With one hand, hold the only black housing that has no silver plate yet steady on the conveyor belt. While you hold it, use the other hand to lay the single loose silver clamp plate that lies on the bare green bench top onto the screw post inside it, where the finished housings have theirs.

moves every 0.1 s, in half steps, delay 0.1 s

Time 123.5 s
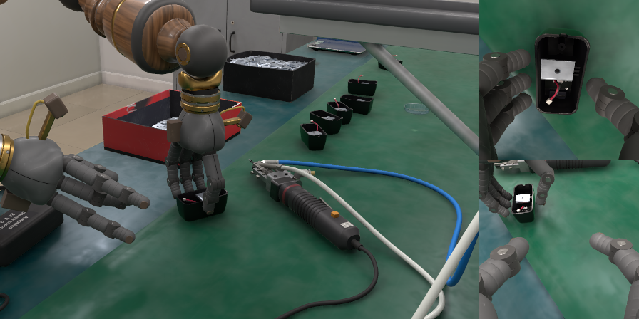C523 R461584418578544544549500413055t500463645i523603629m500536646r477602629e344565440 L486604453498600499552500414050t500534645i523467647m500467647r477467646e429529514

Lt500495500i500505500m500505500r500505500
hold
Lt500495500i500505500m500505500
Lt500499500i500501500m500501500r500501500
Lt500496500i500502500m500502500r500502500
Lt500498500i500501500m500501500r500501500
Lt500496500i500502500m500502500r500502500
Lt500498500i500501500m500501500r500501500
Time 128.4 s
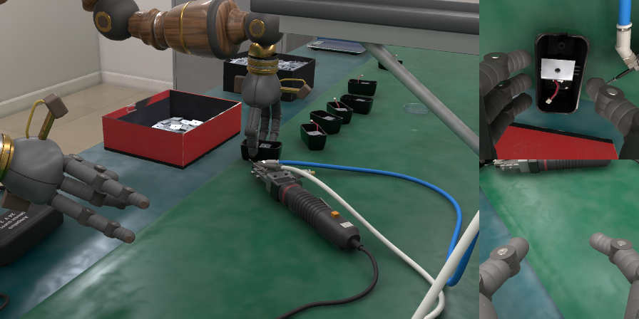C523 R461584418578544544549500413055t500463645i523603629m500536646r477602629e344565440 L512604513498600501470500405049t500534645i523467646m500467646r477467646e437550551

L500480500
L500466500
L500454500
L498442502500500496500
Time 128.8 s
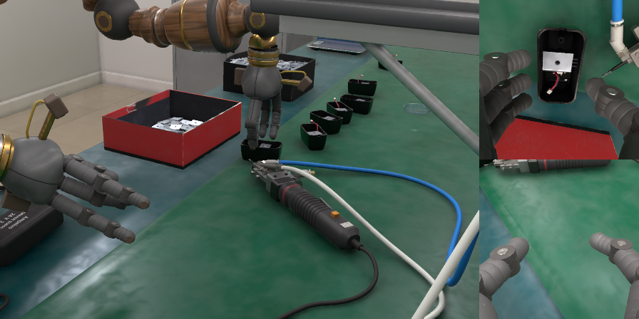C523 R461584418578544544549500413055t500463645i523603629m500536646r477602629e344565440 L512597513498600501470500405049t500534645i523467646m500467646r477467646e438549551

L494430503497500490500
L486426503494500482500
L480428506492500477500
L480436506492500475500
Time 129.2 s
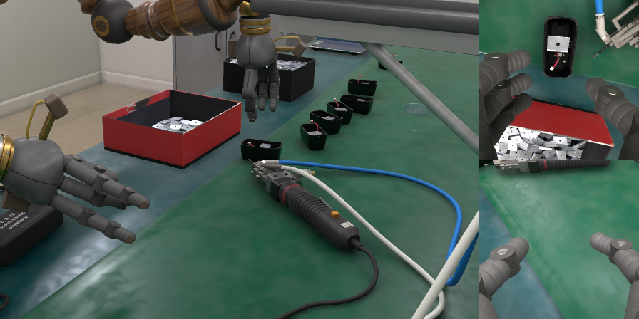C523 R461584418578544544549500413055t500463645i523603629m500536646r477602629e344565440 L510582514511599497470500405049t500534645i523467646m500467646r477467646e433554555

L484450505492500477500
L488464505494500482500
L490472505497500486500
L492480503497500490500
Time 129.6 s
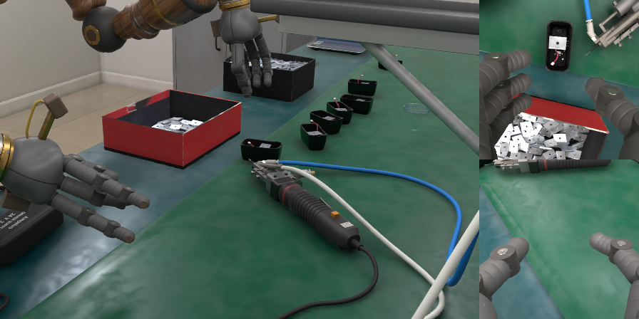C523 R461584418578544544549500413055t500463645i523603629m500536646r477602629e344565440 L508573515526596492470500405049t500534645i523467646m500467646r477467646e428558558

hold
L500498500
hold
hold
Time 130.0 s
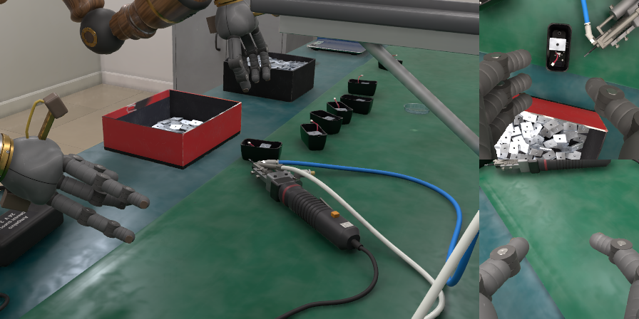C523 R461584418578544544549500413055t500463645i523603629m500536646r477602629e344565440 L507571515528596491470500405049t500534645i523467646m500467646r477467646e428559558

hold
hold
hold
hold
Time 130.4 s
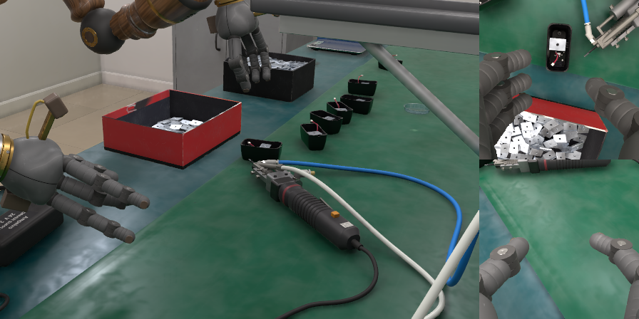C523 R461584418578544544549500413055t500463645i523603629m500536646r477602629e344565440 L507571515528596491470500405049t500534645i523467646m500467646r477467646e428559558

hold
hold
hold
hold
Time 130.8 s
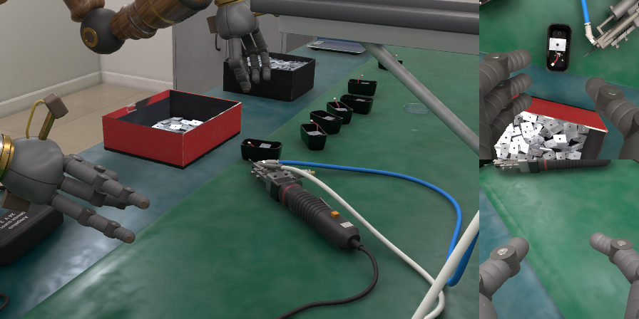C523 R461584418578544544549500413055t500463645i523603629m500536646r477602629e344565440 L507571515528596491470500405049t500534645i523467646m500467646r477467646e428559558

done
